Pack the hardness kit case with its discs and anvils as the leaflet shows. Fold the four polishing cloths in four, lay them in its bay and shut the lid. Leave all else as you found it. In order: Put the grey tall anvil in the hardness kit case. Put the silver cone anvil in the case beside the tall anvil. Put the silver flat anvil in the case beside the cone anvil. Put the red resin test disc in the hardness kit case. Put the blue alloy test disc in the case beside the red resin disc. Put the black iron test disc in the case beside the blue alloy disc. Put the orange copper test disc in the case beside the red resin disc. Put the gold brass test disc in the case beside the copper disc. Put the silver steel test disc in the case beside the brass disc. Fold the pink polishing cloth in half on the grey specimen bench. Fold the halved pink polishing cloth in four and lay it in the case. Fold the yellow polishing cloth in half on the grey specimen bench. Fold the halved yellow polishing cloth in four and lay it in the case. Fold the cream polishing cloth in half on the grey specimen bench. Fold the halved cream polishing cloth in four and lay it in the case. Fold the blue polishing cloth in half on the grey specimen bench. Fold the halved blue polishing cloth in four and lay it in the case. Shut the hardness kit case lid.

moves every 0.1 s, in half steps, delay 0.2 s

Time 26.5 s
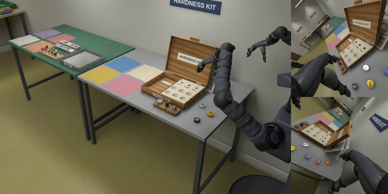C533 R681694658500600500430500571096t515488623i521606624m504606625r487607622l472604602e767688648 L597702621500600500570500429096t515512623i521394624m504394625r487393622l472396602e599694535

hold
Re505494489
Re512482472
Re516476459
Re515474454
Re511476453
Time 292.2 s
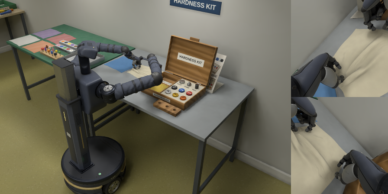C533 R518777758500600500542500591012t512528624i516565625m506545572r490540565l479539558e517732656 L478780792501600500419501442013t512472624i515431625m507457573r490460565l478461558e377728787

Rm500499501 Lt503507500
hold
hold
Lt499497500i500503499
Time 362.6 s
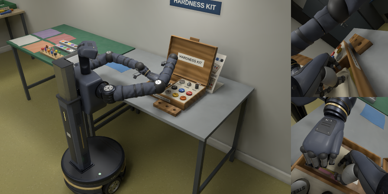C533 R536771702515591461429537559012t515528624i515566626m507544574r490540566l479540559e521738639 L524771688542591493429538559012t515473625i515434625m506457574r490459566l479461560e425736756

hold
R498492501 L498492499501500502500
R498482501501500502500 L498484501
R497470503505500505500 L497472503503500503500
R495464505505500505500 L495464505505500505500
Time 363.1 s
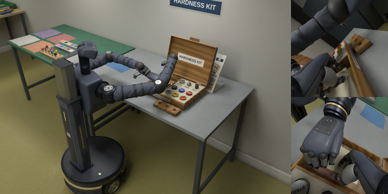C533 R536770703515591461428537559012t515528624i515566626m507544574r490540566l479539560e521737640 L524770688541591493428536559012t515473625i515434625m506457574r490459566l479461560e425735756

R489460509505500505500 L487458509506500508500
R484460514506500508500 L479460515506500508500
R482464520508502509500e497484512 L473464521506498508500
R479470521510502509500e498486508 L470470525507498510500
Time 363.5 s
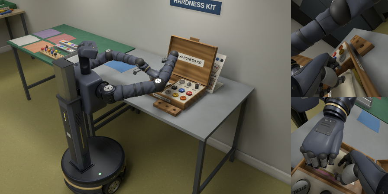C533 R534763704511592464427532560012t515528624i515566626m507544574r490540566l479539560e521735641 L523763690537593496427532560012t515473625i515434625m506457574r490459566l479461560e424731755

R477474521510502509500 L468472526509498513500
R477476523510502509500 L468474526507498510500e480466511
R477476523508502509500 L468476526507498510500e474460511
R475476522508502509500 L467478528507498510500e476466510
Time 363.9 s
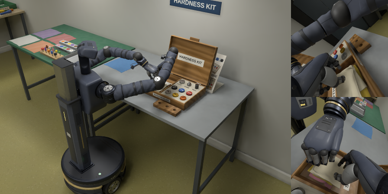C533 R529756709503596471426522563012t515528624i515566626m507544574r490540566l479539560e520732643 L515756696529596502424522561012t515473625i515434625m506457574r490459566l479461560e420723759

R477478521509502507500 L468478524505498510500e480478511
R480482519507502506500 L473480521504500507500e483482510
R485486515505500505500 L479486515505500505500e488486505
R491490510503500505500 L487490511503500505500
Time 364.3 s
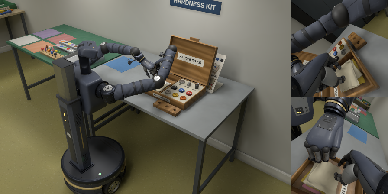C533 R524751713498597476426515565012t515528624i515566626m507544574r490540566l479539560e520732645 L509751701523597507422515561012t515473625i515434625m506457574r490459566l479461560e416718760

R495494505 L494494507
hold
hold
hold
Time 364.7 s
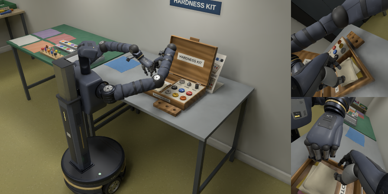C533 R522749716495597478425511566012t515528624i515566626m507544574r490540566l479539560e519731646 L505749703520598508422511561012t515473625i515434625m506457574r490459566l479461560e414716761

R496500505502502501500t500494500i500505500 L490500507502498501500t500505499i500494500
R490502512502504501500 L478500519501496502500
R482502520502506501500 L463500533501494502500
R476500526502506501500 L451500542499492502500t500502500
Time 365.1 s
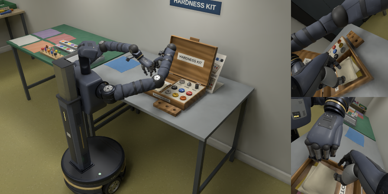C533 R521749716494598479426510567017t515525624i515569626m507544574r490540566l479539560e519731646 L504749704519598509421510560016t515475624i515431625m506456574r490459566l479461560e413716762

R475500530504508501500 L442500550499492504500e444490542
R472500534504510501500 L437500555501492504500
R470500533503510503500 L436502557501490504500
R469502535503510503500 L436502557500490506500
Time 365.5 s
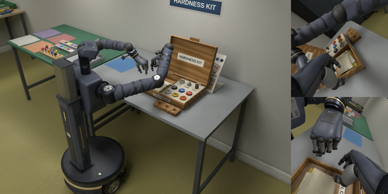C533 R516750722493598481430508571021t515522624i515571626m507544574r490540566l479539560e519732648 L493749714517598510417508556020t515478624i515428625m506456574r490459566l479461560e404715770

R471502537504510501500e497496512 L439502560500492506500
R471502537504508501500e495494509 L441502560501492504500
R470504539504510501500 L443504563501490504500
R470506541504512501500 L445506563499488504500e432506526
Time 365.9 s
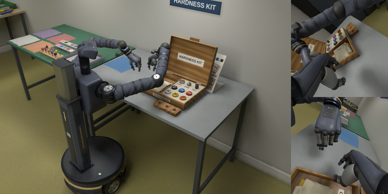C533 R510750730490598484435506576021t515522624i515571626m507544574r490540566l479539560e519732651 L479750727513598511413506550020t515478624i515428625m506456574r490459566l479461560e390716779

R470506541504518499500 L448508566496482505500e431506522
R470508541502524499500 L451506569496476505500e432508518
R471508544502526499500 L452506572497474503500e433512516
R470508546503524497500 L454508572495474503500e432514514
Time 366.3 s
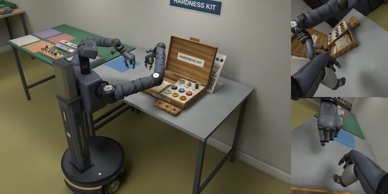C533 R503751739488599488444504583021t515522624i515571626m507544574r490540566l479539560e518732654 L467751741509599511408504539020t515478624i515428625m506456574r490459566l479461560e374717785

R468508545503524497500 L454510572495476503500
R468508545502524499500 L456508573497478503500
R470510546502524499500 L456508573497478503500
R470510546503524497500 L456510573497476503500
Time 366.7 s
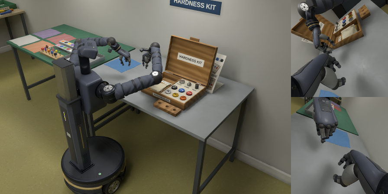C533 R496753749488599491461503592021t515522624i515571626m507544574r490540566l479539560e516730657 L456753757505599509402503521020t515478624i515428625m506456574r490459566l479461560e359721788

R470510546503524497500 L458510573495476503500e444514499
R470510548503524497500 L458510575495476503500
R470510548502524499500e484484529 L460510576498476501500
R468512547502526499500e482480528 L462510576498474501500
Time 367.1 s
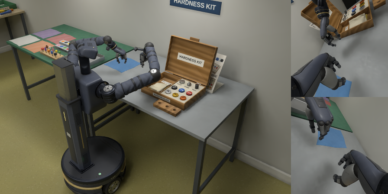C533 R489756760488599495478502598021t515522624i515571626m507544574r490540566l479539560e514729663 L446755773502600506400502503020t515478624i515428625m506456574r490459566l479461560e347725788

R468512547503528497500e479482531 L463510577496474501500
R469512549503528497500e475482537 L465512577496474501500
R469512549502528499500 L469514579496474501500
R469514549501530498500 L471514579494474498500
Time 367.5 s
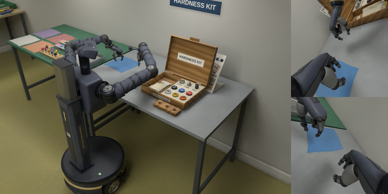C533 R482758770490599499498501600021t515522624i515571626m507544574r490540566l479539560e510725670 L438758789500600503401501484020t515478624i515428625m506456574r490459566l479461560e337729787

R469516549501530498500 L473514580495472496500
R467514551500530500500 L474514582497472497500
R469516551500532500500 L477516581496472499500
R469516549501532498500e446484551 L477516579494472498500
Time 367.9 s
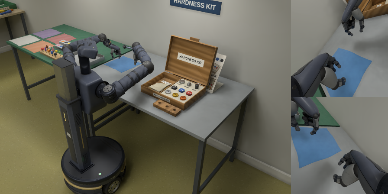C533 R476761782490600502520500598021t515522624i515571626m507544574r490540566l479539560e503722679 L431761807502600499407501464020t515478624i515428625m506456574r490459566l479461560e332732786

R470516546501532498500e445488549 L479516573495472496500e496502499
R473512544501532498500e446504549 L480514569497472497500
R476516539501530498500e453520549 L484514562497472497500
R479520536501528498500e456530544 L488520557496476499500
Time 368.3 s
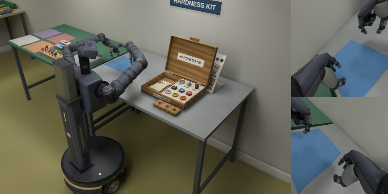C533 R469765792492600504543500590021t515522624i515571626m507544574r490540566l479539560e491720690 L427765824504600495416501445020t515478624i515428625m506456574r490459566l479461560e331734786

R484530535500518500500e462538537 L491528554498484499500
R489538532500508500500 L495536548
R495536524 L499536533
R500528515 L503530518502498501500
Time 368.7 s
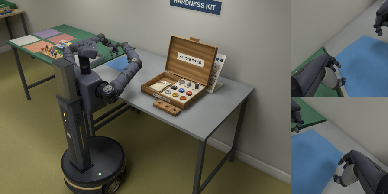C533 R465770800493600505558500582021t515522624i515571626m507544574r490540566l479539560e481726700 L424770836506600493426500433020t515478624i515428625m506456574r490459566l479461560e332735787

R503516505e501520504 L503514505
L502504501
hold
hold
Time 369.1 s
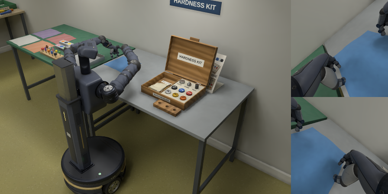C533 R465775803493600505558500582021t515522624i515571626m507544574r490540566l479539560e478731703 L424775840506600494426500432020t515478624i515428625m506456574r490459566l479461560e334737788

R500500500 L501500498
R500504500500502500500 L501502498
R501508498 L502506499
R499508498 L502510499
R501510498499502498500 L503512497
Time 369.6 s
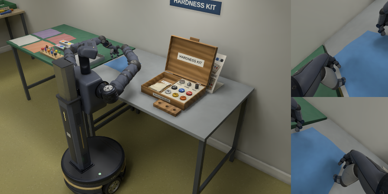C533 R465776803493600505558500581021t515522624i515571626m507544574r490540566l479539560e479731703 L424775840506600494426500432020t515478624i515428625m506456574r490459566l479461560e334737788

R501512498 L503512497501500502500
R499512498 L502512499
R499512498 L502512499
R500512500e504520501 L501512498
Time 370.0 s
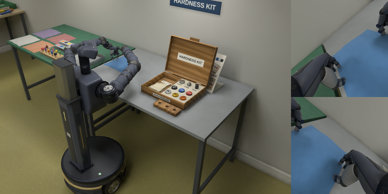C533 R465778803494600504559500580021t515522624i515571626m507544574r490540566l479539560e479732703 L425778839505600494426500432020t515478624i515428625m506456574r490459566l479461560e334738788

R500510500e503522503 L501510498
R500508500 L500508500
R500506500 L500504500
hold
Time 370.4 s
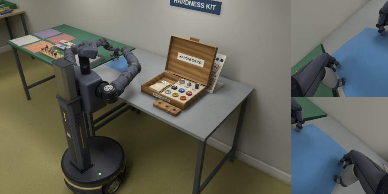C533 R465780803494600504559500580021t515522624i515571626m507544574r490540566l479539560e479735704 L425780839505600495426500432020t515478624i515428625m506456574r490459566l479461560e334738788

hold
Li499500500
hold
Ri500501500
R500506500t501500501 L500504500t501500501
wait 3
Lt501501500
Lt501502500
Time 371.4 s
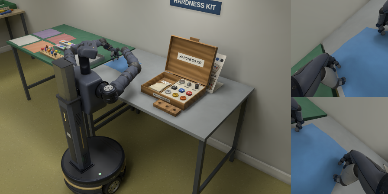C533 R465780803494600504559500580020t515523625i515572625m507544574r490540566l479539560e479736704 L425781839505600495426500432019t515477625i515428625m506456574r490459566l479461560e334738788

Rt500506500i500495500 Lt500494500i500505500
Lt500495500
Rt500506500i500495500 Lt500494500i500505500
Rt500506500i500494500 Lt500494500i500505500
Rt500506500 Li500505500
Rt500506500i500494500 Lt500495500i500505500
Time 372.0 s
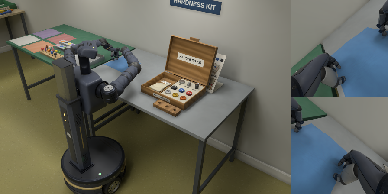C533 R464780802494600504559500581013t515527625i515567626m507544574r490540566l479539560e479736704 L425780839505600495426500432013t515472625i515433625m506457574r490459566l479461560e334738788

Rt500506500i501494500 Lt500494500i500506500
Rt500506499i501494500 Lt500494500i500506500
Rt500507499i501494500 Lt500494500i501506500
Rt500506500i501494500 Lt500494500i501506500
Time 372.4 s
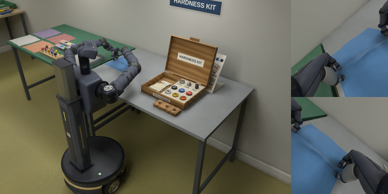C533 R464780802494600504559500581005t515533625i516561626m507544574r490540566l479539560e479736704 L425780839505600495426500432005t515467625i515438626m506457574r490459566l479461560e334738788

Rt500505500i501493500 Lt500494500i501506500
Rt500506500i501493499 Lt500492499i501506499
Rt500507499i501493498 L501506502t500492499i501508498
Lt500495499i500504499
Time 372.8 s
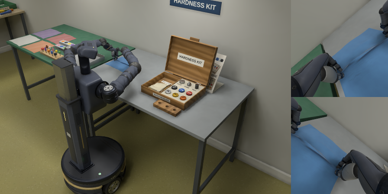C533 R464780803494600505559500581000t515538625i517555626m507544574r490540566l479539560e479736704 L425780839505600495426500432000t515462626i516444626m506457574r490459566l479461560e334738788

Rt501514495i502485495m500500498r500501498l500501498 Lt501488495i502512496m500500499r500500498l500500499
Rt502522491i503477491m500500497r500500497l501500497 Lt502479492i504520492m501500497r500500497l501500497
Rt502525489i504474488m500500497r500500497l501500497 Lt503474489i505526489
Rm500500497r500500497l501500497 Lm500500497r500500497l501499497
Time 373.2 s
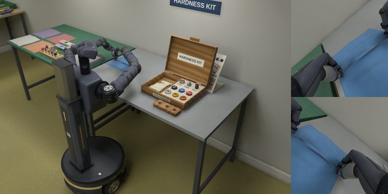C533 R464780803494600505559500581000t515539626i517553626m507544573r490540565l479539559e479736704 L425780839505600495426500432000t515460625i516445626m506456574r490459565l478461559e334738788

Rm500500497r500500497 Lm500500497r500500497
Rm500500497r500500497l500500498 Lm500500497l500500498
R502508501m500500497r500500497l500500498 Lm500500497r500500497l500500498
Rm500500497l500501498 Lm500500497l500500498
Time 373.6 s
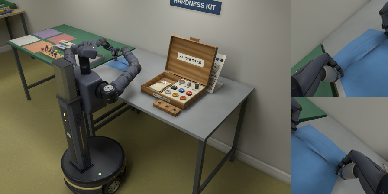C533 R464780803494600505559500581000t515539625i517553626m507544569r490540561l479539556e479736704 L425780839505600495426500432000t515460625i516446626m506456570r490460562l479460556e334738788

Rm500500497r500501497l500501498 Lm500500497r500499497l500499498
R502506501m500500497l500501498 L500506500m500500497r500499497l500499498
R502504501m500501498 L500504500m500500497
R502498501m500501498r499501499l500501499 L499498502m500499498r500499498l500499499
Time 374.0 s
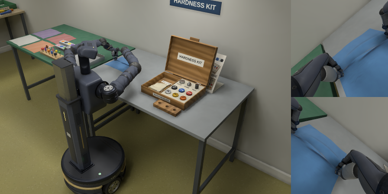C533 R464780802494600505559500581000t515539625i517553626m507544565r490540558l479540553e479736704 L425780839505600495426501432000t515460625i516446626m506456566r490459559l478460553e334738788

R502492501 L499492502l500499499
R502484501r500502499l500501499 L500484500m500499499r500499499
R500478500 L501478498r500499499
R498478499 L501476498
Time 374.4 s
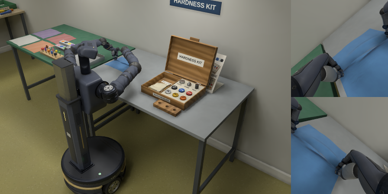C533 R465780803494600504559500580000t515539625i517553626m507545563r490541557l478541551e479735704 L425780839505600495426500432000t515460625i516447626m506456563r490458556l478458551e334738788

R498480499 L500478500
R500480500 L500480500
R500480500 L500482500
R501484498 L500484500
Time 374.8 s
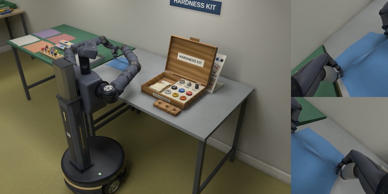C533 R464775803494600504559500580000t515539625i517553626m507545563r490543556l478542551e479733704 L425775839505600495426500432000t515460625i516447626m506455563r490457556l478458551e334737788

R501488498 L500488500
L500492500
hold
R500500500
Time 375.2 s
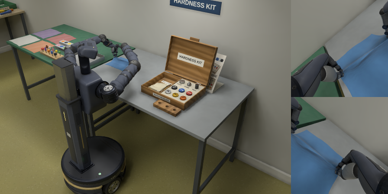C533 R464772802494600504559500581000t515539625i517553626m507545563r490543556l478542551e478732704 L425771839505600495426500432000t515460625i516447626m506455563r490457556l478458551e335736788

hold
hold
R500492500 L500494500
R500484500 L500484500
R501472498 L498472499
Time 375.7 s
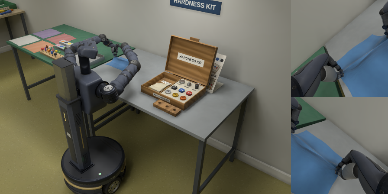C533 R465771803494600504559500581000t515539625i517553626m507545563r490543556l478542551e478732704 L425771839505600495426500432000t515460625i516447626m506455563r490457556l478458551e335736788

R501464498 L499464498e501480496
R500456500 L501456498e507478498
R500452500 L501452498
R500452500 L501452498500498500500
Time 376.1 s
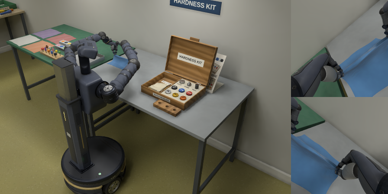C533 R464765803494600504559500580000t515539625i517553626m507545563r490543556l478542551e477729704 L425765839505600495426500432000t515460625i516447626m506455563r490457556l478458551e335734788

R501452498 L501450498
R504452495 L503452497
R509454492 L507454490
R515460485e505474489 L513460483
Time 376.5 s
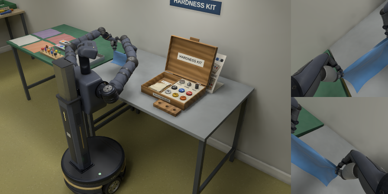C533 R465754802494600504559500581000t515539625i517553626m507545563r490543556l478542551e474725704 L425754839505600495427500432000t515460625i516447626m506455563r490457556l478458551e337730788

R523466477 L521466477500498500500
R531474471 L527474470
R532484468 L533484466
R533492466 L533492466e515484498
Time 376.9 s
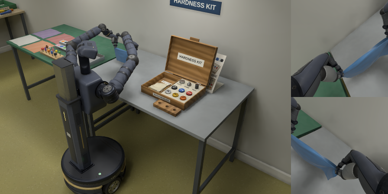C533 R468746799494600504559500581000t515539625i517553626m507545563r490543556l478542551e475720701 L428746835505600495427500431000t515460625i516447626m506455563r490457556l478458551e341726787

R535496466498498499500 L531494465500498500500
R535496466 L531496463
R535496466 L533498464
R535498466 L533498466
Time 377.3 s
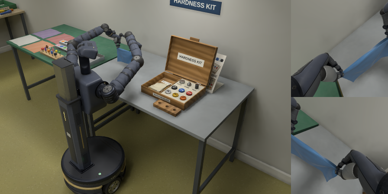C533 R476744792495600504559500581000t515539625i517553626m507545563r490543556l478542551e484719695 L435744827505600495428500431000t515460625i516447626m506455563r490457556l478458551e344723787

R535500466e537498465 L533498464
R535500466e535498464 L533498464
R535498466500498500500e533500466 L533500466500498500500
R535500466 L533500466
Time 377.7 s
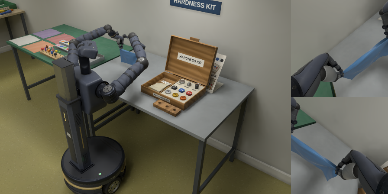C533 R484744784495600504559500581000t515539625i517553626m507545563r490543556l478542551e493719689 L443744820505600495428500430000t515460625i516447626m506455563r490457556l478458551e348722787

R537500467 L535500466
R535502466 L535500466
R535502466 L535502464e528484496
R536502469499498502500 L533504466
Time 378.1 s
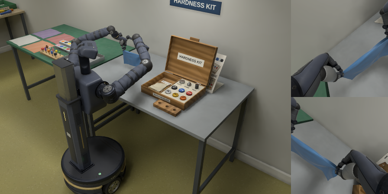C533 R491744777495600504558500582000t515539625i517553626m507545563r490543556l478542551e500719681 L450744812505600495429500430000t515460625i516447626m506455563r490457556l478458551e353720787

R536500469 L533502466500498500500
R534502468 L533502466
R534504468 L535502466
R532502469 L532502468
